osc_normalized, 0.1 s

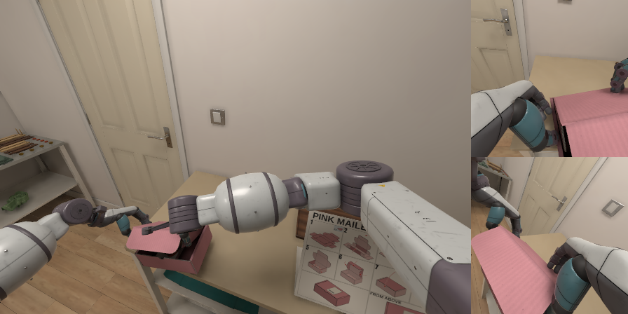R 616 106 961, 5 2 -100, 99 11 5, 66, tips 15 11 152, 29 98 154, 6 97 154. L 683 290 889, -28 -49 -82, -95 24 18, 38, tips 22 -31 153, 27 -92 155, 6 -85 154. Base. Camera 149 -14 1543, 85 -11 -52, -13 -99 0

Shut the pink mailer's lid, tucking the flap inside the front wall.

[0.004, 0.002, -0.005, 0.002, -0.023, 0.000, 0.12, 0.000, 0.000, 0.000, 0.000, 0.000, 0.000, 0.000, 0.000, 0.000, 0.000, 0.000, 0.000, 0.000, 0.000, 0.000, 0.62, 0.000, 0.000, 0.000, 0.002, 0.006, -0.002, 0.000, 0.000, 0.000, 0.000, 0.000, 0.000]
